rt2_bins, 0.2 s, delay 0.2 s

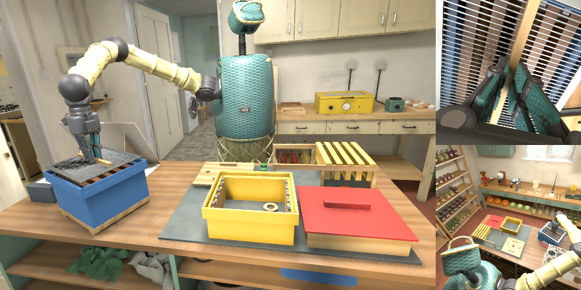R 795 -534 213, -1 0 -100, -87 50 0, 12. Base. Camera 1518 -20 497, -94 -10 -34, -8 99 -7

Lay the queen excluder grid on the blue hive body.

0 128 128 119 130 129 128 255 128 128 128
